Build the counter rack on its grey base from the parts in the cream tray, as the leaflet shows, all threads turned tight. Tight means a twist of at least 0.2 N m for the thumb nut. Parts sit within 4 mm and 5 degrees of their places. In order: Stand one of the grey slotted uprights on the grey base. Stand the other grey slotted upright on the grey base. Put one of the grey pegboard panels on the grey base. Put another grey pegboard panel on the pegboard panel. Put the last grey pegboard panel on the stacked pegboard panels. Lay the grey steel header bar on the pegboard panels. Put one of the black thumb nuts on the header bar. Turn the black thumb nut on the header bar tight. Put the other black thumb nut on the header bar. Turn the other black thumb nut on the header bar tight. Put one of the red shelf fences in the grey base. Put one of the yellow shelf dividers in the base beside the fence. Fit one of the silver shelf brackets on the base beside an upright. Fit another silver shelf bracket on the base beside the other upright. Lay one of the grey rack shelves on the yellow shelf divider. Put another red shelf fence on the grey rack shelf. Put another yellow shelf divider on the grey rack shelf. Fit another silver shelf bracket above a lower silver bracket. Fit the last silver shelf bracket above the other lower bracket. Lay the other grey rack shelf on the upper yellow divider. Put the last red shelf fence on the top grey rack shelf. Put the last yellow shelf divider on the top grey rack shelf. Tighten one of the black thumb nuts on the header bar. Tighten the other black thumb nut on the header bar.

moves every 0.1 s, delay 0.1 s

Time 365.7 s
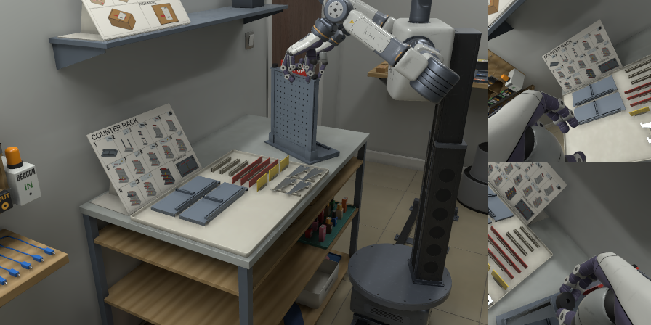C524 R568607706500600500403500524016t515531624i523563626m505561625r489543556l478542551e595540781 L542584602500600500597500476033t515477625i524430625m506429625r490460566l479461559e627578561

R500500500500499500500t503517494i498488496m501493497
R500500500500498500500t500501500i500499500m500499500
R500500500500498500500t500498500i500502500m500502500
R500500500500496499500t500497500i500504500m499504500
R500500500500489499500t500494500i499506500m500507500r500499502l500499501
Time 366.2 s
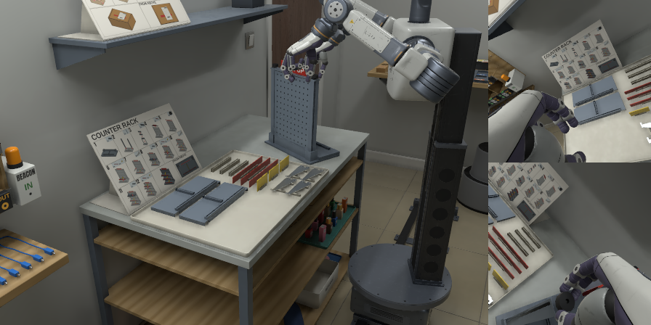C524 R568607706500600500402500522020t514528624i524565626m505563625r489543556l478542551e595540782 L542584602500600500597500476033t515477625i524430625m506429625r490460566l479461559e627578561

R500500500500479500500t500495500i500506499m501508500r500498506l501498505
R500500501500466500500t500498500i500503499m502505500r500499504l500499504
R500500501500456500500m501501500l501498504e511521542
R500500501499451500500i500499500m501499500r500499505l501499504
